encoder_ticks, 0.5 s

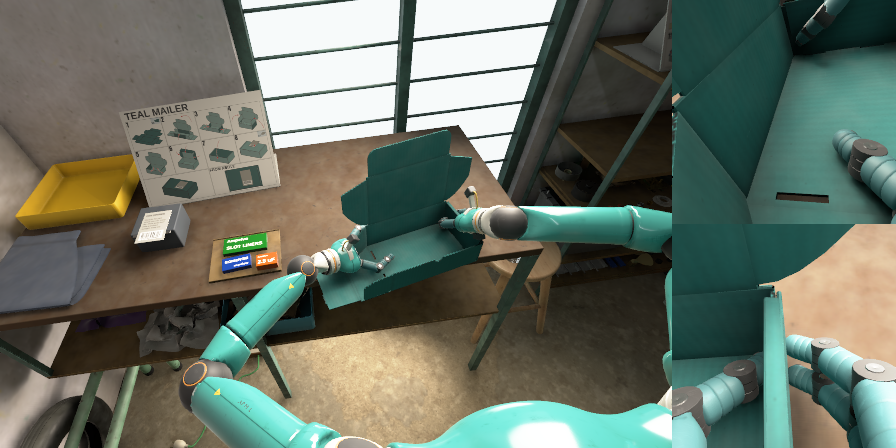R joints 117 66 -82 110 -132 61 -16, 669 -110 855, 74 16 -66, 20 -98 -1, 5, tips 0 -14 145, 12 8 147, -12 8 147. L joints 73 70 -43 100 -55 25 -158, 622 94 844, 42 -86 -27, -90 -36 -25, 67, tips 0 42 145, 12 -41 147, -12 -42 147. Torso joints 310. Base. Camera 31 228 1562, 69 -3 -72, -11 -99 -7
3383,2797,1119,3296,545,2741,1867,5,0,-14,145,12,8,147,-12,8,147,2883,2841,1562,3191,1424,2337,252,67,0,42,145,12,-41,147,-12,-42,147,310,0,0,2048

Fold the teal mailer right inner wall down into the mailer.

3382,2787,1126,3371,509,2887,2006,0,0,-8,142,12,1,144,-12,-1,143,2881,2835,1546,3182,1403,2342,237,48,0,31,144,12,-27,145,-12,-27,145,310,0,0,2048
